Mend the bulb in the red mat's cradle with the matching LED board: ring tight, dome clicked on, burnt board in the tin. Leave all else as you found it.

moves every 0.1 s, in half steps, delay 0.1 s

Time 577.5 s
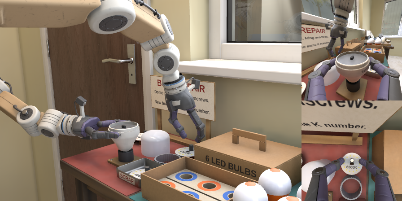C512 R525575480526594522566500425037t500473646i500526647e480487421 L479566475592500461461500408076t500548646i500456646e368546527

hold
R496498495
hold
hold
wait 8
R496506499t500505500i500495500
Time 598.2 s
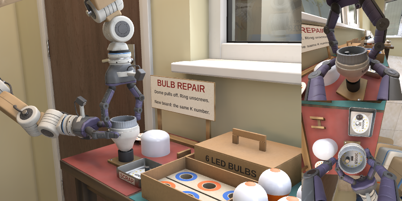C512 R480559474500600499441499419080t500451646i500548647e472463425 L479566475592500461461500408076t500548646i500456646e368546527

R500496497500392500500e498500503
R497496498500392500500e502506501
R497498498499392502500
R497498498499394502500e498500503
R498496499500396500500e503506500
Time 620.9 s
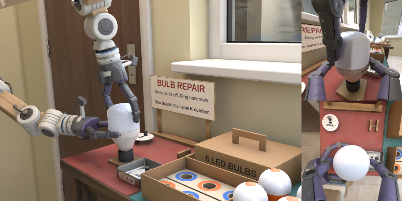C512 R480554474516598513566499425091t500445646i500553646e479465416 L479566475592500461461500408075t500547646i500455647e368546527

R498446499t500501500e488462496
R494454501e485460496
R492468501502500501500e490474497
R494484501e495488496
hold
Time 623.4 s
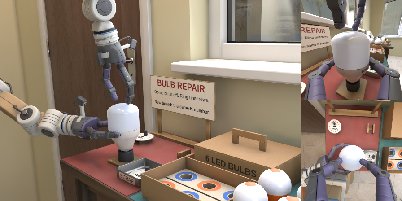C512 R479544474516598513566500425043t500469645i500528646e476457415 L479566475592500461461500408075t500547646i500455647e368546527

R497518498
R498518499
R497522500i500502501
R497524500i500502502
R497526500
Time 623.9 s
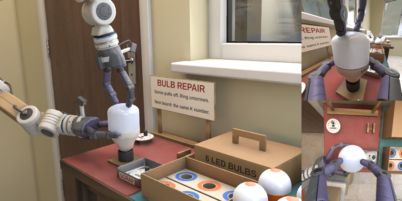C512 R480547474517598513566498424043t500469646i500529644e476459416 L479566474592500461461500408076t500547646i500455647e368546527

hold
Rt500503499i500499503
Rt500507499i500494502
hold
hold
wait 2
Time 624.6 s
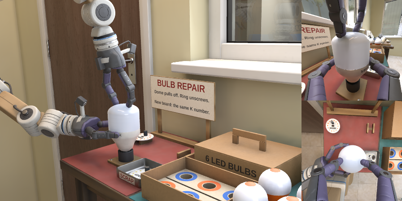C512 R480547474518598512565498424044t500470646i500530643e476459417 L479566474592500461461500408076t500547646i500455647e369546527

hold
R497514498t500504499i500496502 Lt500472496i500542488
R497504498t500495500i500505503 L494496501t500501500i500500501
R496492499t500485500i500515503 Lt500502500i500498500
R496480499t500482500i500519503 Lt500504500i500496500
R497470498i500517501 Lt500509500i500491500
R498466493i500508500 L493498500t500514500i500485500
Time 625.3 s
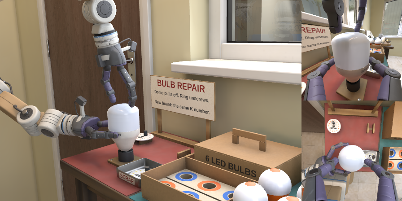C512 R480544474516598513566499425075t500453646i500545647e476457415 L479566475592500461461500408086t500552646i500450647e368546527

R501468488 L496498499t500511500i500489500
R503468482 L494498501t500505500
R506472472 L480498507t500499500i500499499
R511474463 L461498515t500499500
R511478456 L447494520
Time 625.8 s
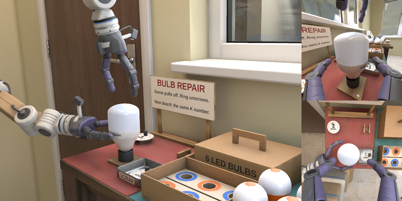C512 R482536468516598514566500425080t500452646i500548647e477453407 L474567477592500461461500408105t500561646i500439647e364546530

R512482451 L443490522
R512486454 L438480526
R510488460e502486464 L435470526e452484546
R507490470e497482475 L446466522
R504492478e496486482 L458468516
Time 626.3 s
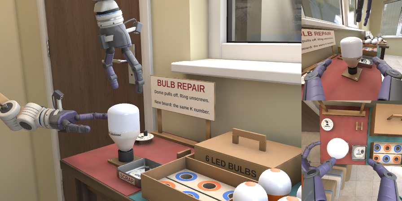C512 R485533457516598514566500425080t500452646i500548647e479449396 L459561483592500461461500408106t500561646i500439646e351544541

L478480509
hold
hold
R498498499
hold
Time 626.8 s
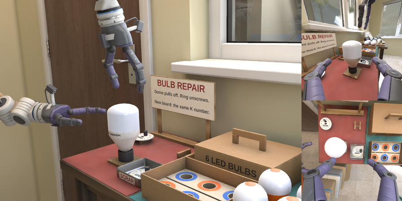C512 R485533456516598513566500425080t500452646i500548647e479448395 L456559484592500461461500408106t500561646i500439646e348543543

hold
hold
hold
hold
hold
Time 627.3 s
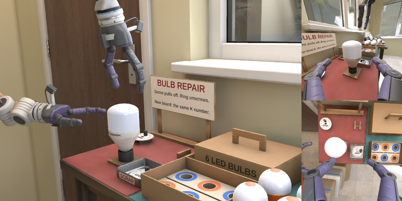C512 R485533456516598513566500425080t500452646i500548647e479448395 L456559484592500461461500408106t500561646i500439646e348543543

hold
hold
hold
hold
hold
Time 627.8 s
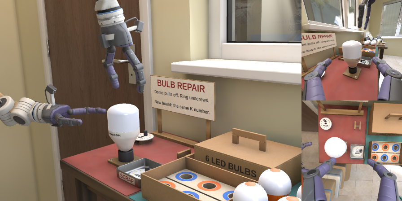C512 R485533456516598513566500425080t500452646i500548647e479448395 L456559484592500461461500408106t500561646i500439646e348543543

done
